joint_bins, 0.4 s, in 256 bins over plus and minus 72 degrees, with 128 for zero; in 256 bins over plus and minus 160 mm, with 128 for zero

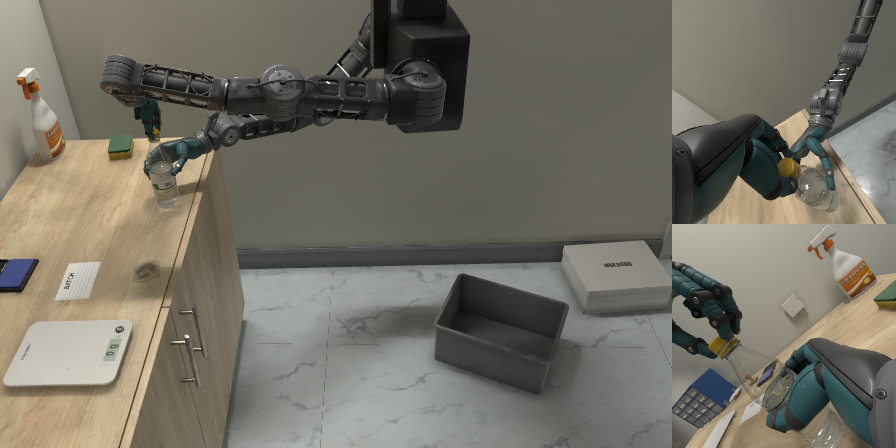R joints 38 -1 -39 73 15 -21 92, 693 142 902, 28 94 -17, 96 -29 0, 54, tips 15 11 125, 21 80 125, 4 80 125, -12 81 122. L joints 94 6 -56 15 95 -97 -78, 692 142 1018, 0 0 -100, 3 100 0, 27, tips 16 -25 124, 24 -67 125, 6 -67 125, -10 -43 56. Torso joints 239. Base. Camera 340 1612 1804, -5 -79 -61, -100 9 -3

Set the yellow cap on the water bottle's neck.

128 128 128 128 128 128 128 103 128 128 128 128 128 128 128 128 128 128 128 128 118 143 129 163 126 139 159 109 127 132 128 128 122 128 128 122 128 128 130 133 128 128 128 128
